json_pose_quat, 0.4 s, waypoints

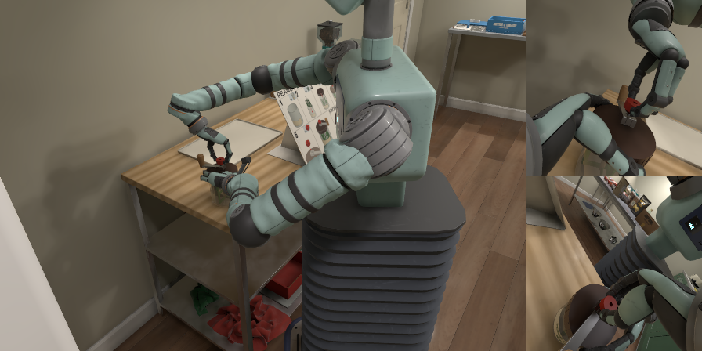R 426 -209 154, -2 0 -100, -97 24 2, 20, tips 12 23 104, 20 54 105, 6 56 105. L 426 -201 104, 0 -93 -37, -100 0 -1, 81, tips 14 16 100, 19 -93 101, 4 -92 103. Base. Camera 185 883 779, 8 -84 -53, -100 -7 -4
{"right": {"position": [0.426, -0.209, 0.154], "rotation": [0.009, 0.617, -0.787, -0.005], "gripper": 0.020, "thumb": [0.012, 0.023, 0.104], "index": [0.020, 0.054, 0.105], "middle": [0.006, 0.056, 0.105]}, "left": {"position": [0.426, -0.201, 0.104], "rotation": [0.394, 0.585, -0.587, 0.398], "gripper": 0.081, "thumb": [0.014, 0.016, 0.100], "index": [0.019, -0.093, 0.101], "middle": [0.004, -0.092, 0.103]}, "base": [0.000, 0.000, 0.000]}

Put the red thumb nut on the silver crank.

{"right": {"position": [0.426, -0.208, 0.153], "rotation": [0.008, 0.673, -0.739, -0.003], "gripper": 0.005, "thumb": [0.014, 0.037, 0.100], "index": [0.019, 0.047, 0.104], "middle": [0.005, 0.049, 0.102]}, "left": {"position": [0.426, -0.201, 0.103], "rotation": [0.396, 0.586, -0.586, 0.395], "thumb": [0.013, 0.012, 0.101], "index": [0.016, -0.082, 0.104], "middle": [0.004, -0.082, 0.105]}}
